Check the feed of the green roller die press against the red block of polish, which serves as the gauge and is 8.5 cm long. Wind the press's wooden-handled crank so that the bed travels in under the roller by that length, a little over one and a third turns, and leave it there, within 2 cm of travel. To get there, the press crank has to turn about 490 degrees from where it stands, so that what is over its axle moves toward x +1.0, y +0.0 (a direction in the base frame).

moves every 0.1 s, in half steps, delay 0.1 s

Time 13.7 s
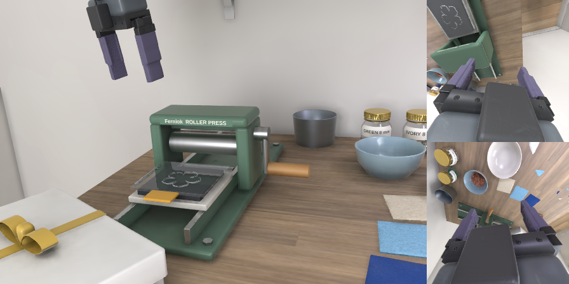C517 R578505383484598510523513403094e593476293 L464522421513599508429503571094e486477332

hold
L509496496503504503500
L524488489508508508496
L546482478516516515500
L568474465523524522496
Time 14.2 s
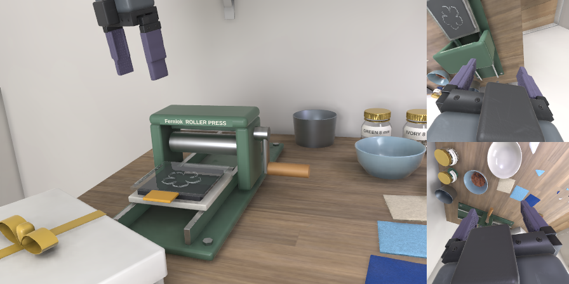C517 R578505383484598510523513404094e593476293 L468520419508599512433496574090e486478328

L585474457524530525500
L592478455523532528497
L596486454521532528500
L600496451519532529497
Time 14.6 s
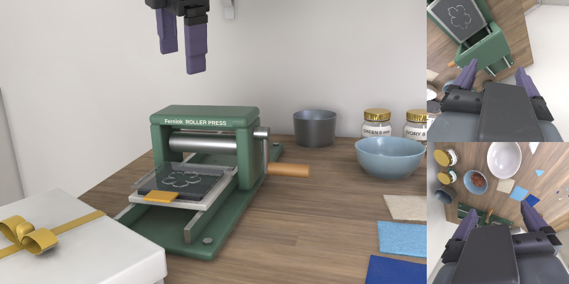C517 R578505383484598510523513403094e592476293 L490515409491595531458468585083e466479308

L594508453514530528500e365450565
L581518458509526525500
L577524460507524521497
L575534461505526523500
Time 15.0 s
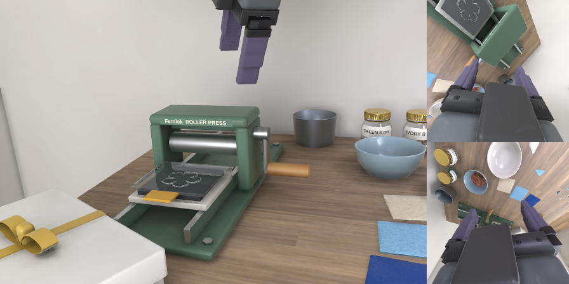C517 R578505383484598510523513404094e593476293 L510518399481588542484455588077e444468328

L576546463506526525497
L573560468504528526500
L569572470502528526497e579498569
L560578475499526525500e586510545
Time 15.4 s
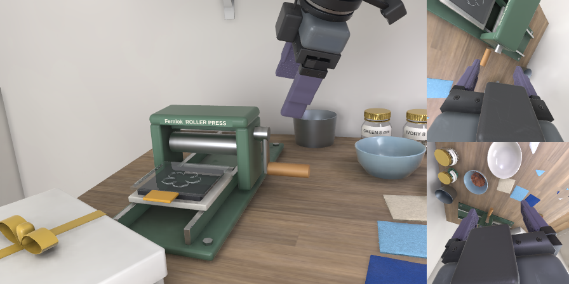C517 R578505383484598510523513404094e593476293 L526532390473582550512452587071e455464349

L548576483496524521500e578516518
L530560489497520515500
L517540494498512509500
L506518501499506504500
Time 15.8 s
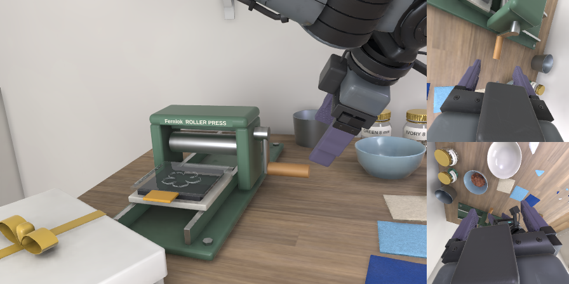C517 R578505383484598510523513404094e593476293 L533544388471580553530455584071e466466351

hold
L500500500
hold
L500502502500500500469
L496510509
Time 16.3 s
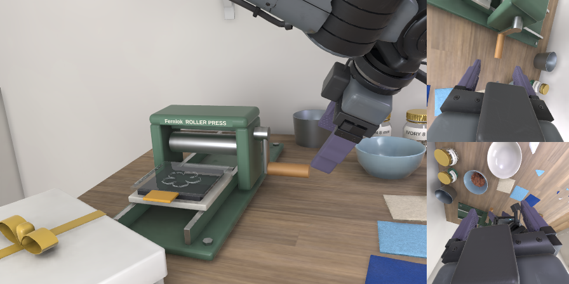C517 R578505383484598510523513404094e592476293 L534546388470580553532456584071e468467351

L491524516
L485540524498498500500
L482550531
L483550533
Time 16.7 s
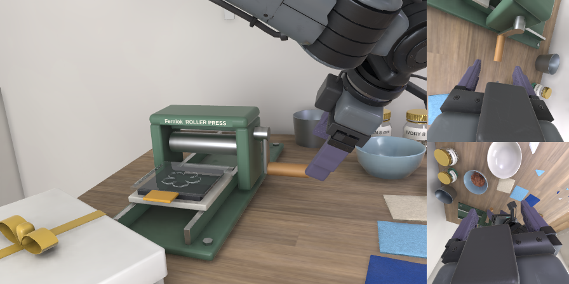C517 R578505383484598510523513404094e593476293 L532552392470580552531457585057e470469347

L484544530
L488532521
L492518512
L495508505
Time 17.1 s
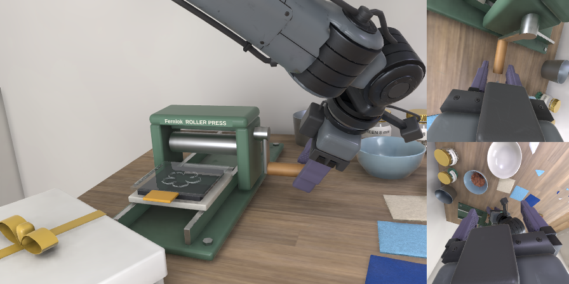C517 R578505383484598510523513404094e593476293 L528561398470580552531457585040e472471346

hold
hold
L500500500500500500477
hold
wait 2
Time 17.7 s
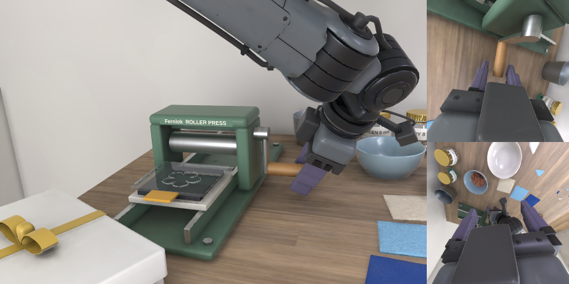C517 R578505383484598510523513404094e592476293 L528562398470580552531457585040e472471346

hold
hold
hold
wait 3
L498502490
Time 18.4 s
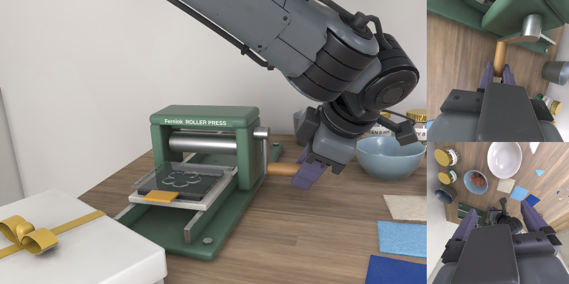C517 R578505383484598510523513404094e592476293 L528562398470580552531457585021e472471346

L493502477
L484496456
L479486443
L480470445
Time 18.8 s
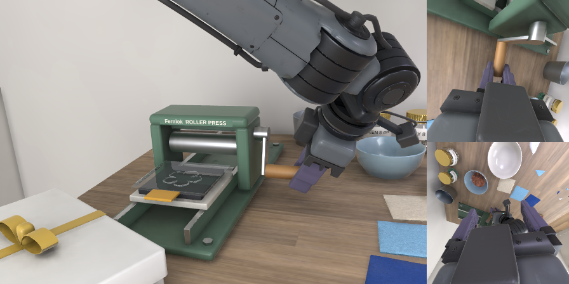C517 R578504384484598510523513404094e592476293 L526560392470580552531456584021e467470345

L483456452500498500506
L488442466
L494430481
L500422498
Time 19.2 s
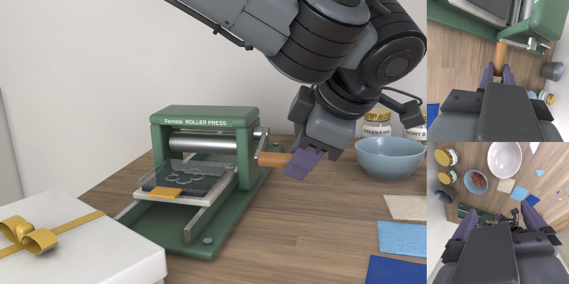C517 R578505383484598510523513404094e592476293 L523548385470580552531457585021e459465349

L507422515
L514430534
L519440549
L525456566
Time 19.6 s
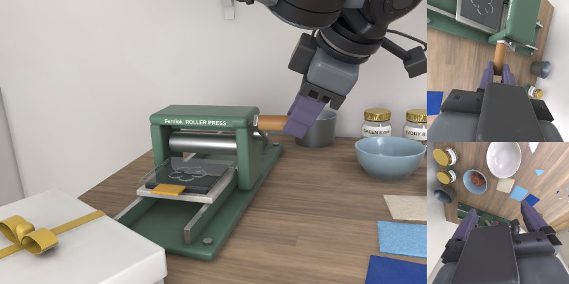C517 R578505383483598510523513403094e592476293 L524534388469581550531459585021e457462352

L528474574
L528494574
L526512572
L522528565
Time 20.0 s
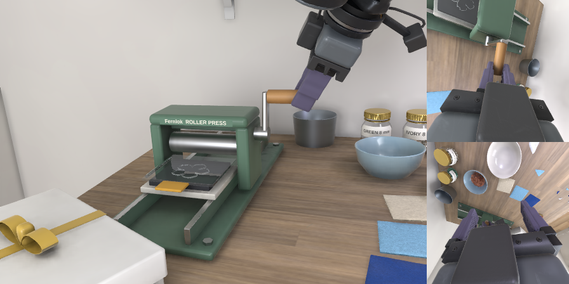C517 R578505383484598510523513403094e593476293 L530532402470580551531458585021e463465352

L520542555
L515558542
L508568527
L502574510
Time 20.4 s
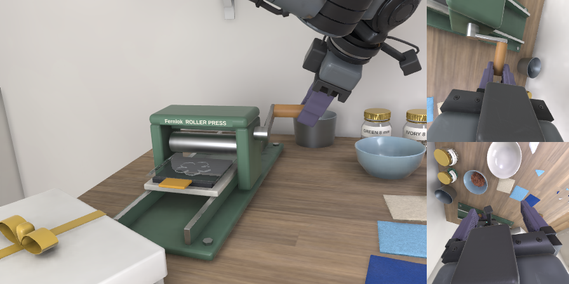C517 R578505383484598510523513404094e593476293 L533544411470580552531457585021e472469349

L497578495
L491574477
L486564464
L479550449
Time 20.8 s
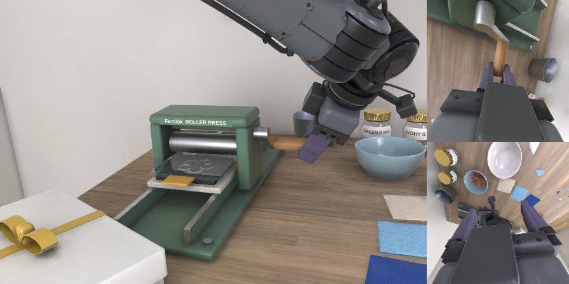C517 R578504384484598510523513404094e593476293 L532558408470580553531456584021e478472345

L474536438e478506484
L472518430e465502491
L472500430
L475482434
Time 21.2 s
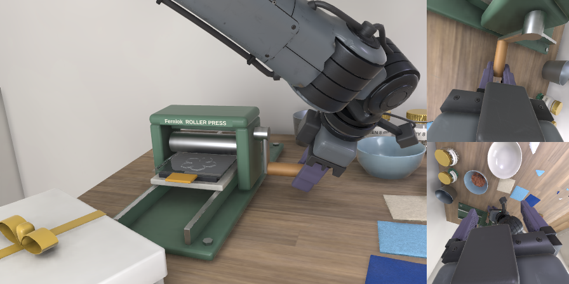C517 R578505384484598510523513404094e593476293 L528562397471580553531456584021e473472343

L476466440
L481450451
L486438464
L492428481
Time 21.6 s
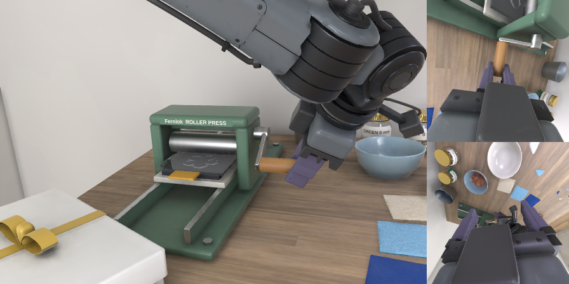C517 R578505383484598510523513404094e593476293 L523552386470580552531456585021e462468346

L499424496
L504430509
L506442519
L506460519
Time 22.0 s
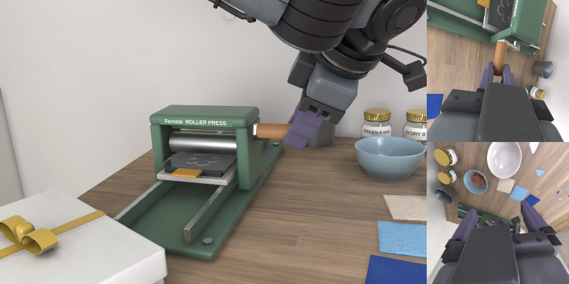C517 R578505383484598510523513404094e593476293 L524538386470580552531457585021e459463353

L505476515502500500535
L504490509
L501500504
hold
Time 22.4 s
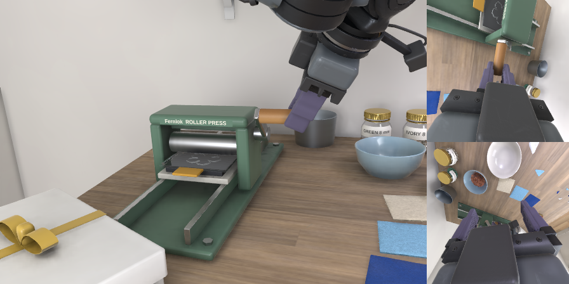C517 R578505383484598510523513404094e593476293 L524535388470580552531457585033e458462354

hold
L500502498
hold
hold
hold
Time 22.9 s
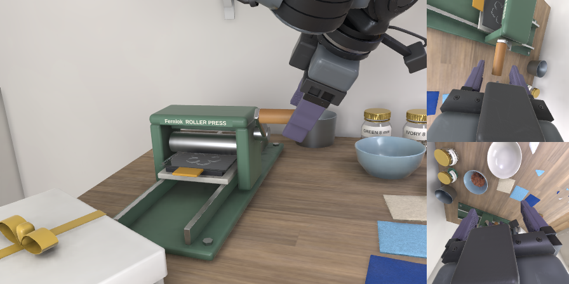C517 R578505383484598510523513404094e593476293 L524536388470580552531456584056e459462354

L506488490497502495538
L514472481495506489500
L523452466494508483500
L531436456493510479500
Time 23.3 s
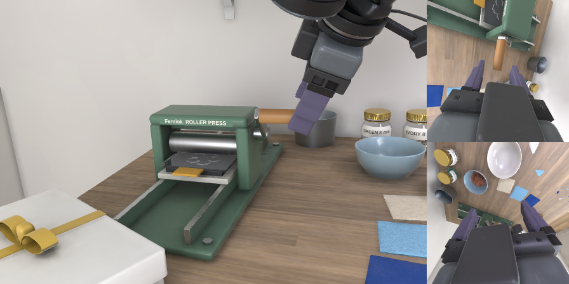C517 R578505383484598510523513404094e593476293 L526531385477583551531456584058e456461354

L532432452492510481500
L527436457495508487500e485488505
L520452469498504490500e494488510
L510472481
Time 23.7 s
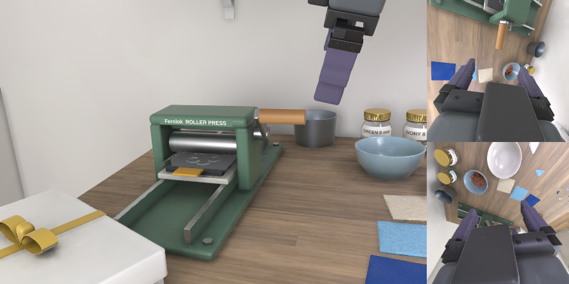C517 R578505383484598510523513404094e593476293 L533516374492587548531456584094e451458355

L506488490
L503496497
hold
hold
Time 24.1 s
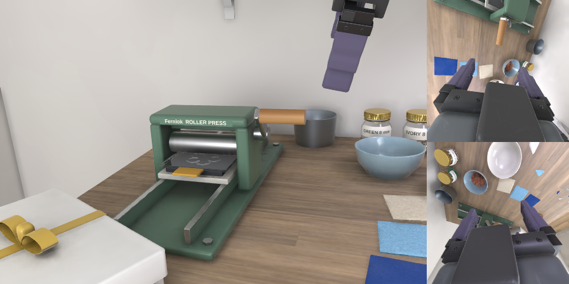C517 R578505383484598510523513404094e593476293 L534514373492587548531456584094e452457356

hold
hold
hold
hold
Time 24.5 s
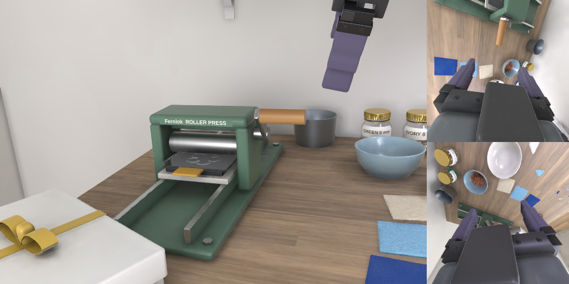C517 R578505383484598510523513404094e593476293 L534514373492587548531456584094e452457356

hold
hold
hold
hold
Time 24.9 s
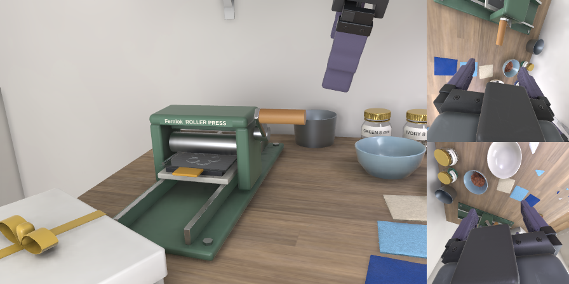C517 R578505383484598510523513404094e593476293 L534514373492587548531456585094e452457356

done
